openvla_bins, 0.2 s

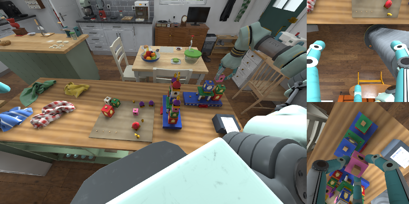R 424 -161 641, 4 54 84, 3 84 -54, 38, tips 0 -27 146, 24 12 149, -24 13 149. L -385 -2 183, 0 65 76, 90 -33 28, 142, tips 0 82 147, 71 -41 147, -71 -41 147. Base. Head -26 49. Camera 670, 0 -65 -76

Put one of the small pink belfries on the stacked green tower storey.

155 131 151 129 134 135 41 128 128 128 128 128 128 128 128 128 128 128 128 128 128 128 255 128 128 128 128 128 128 128 128 128 128 128 128 128 128
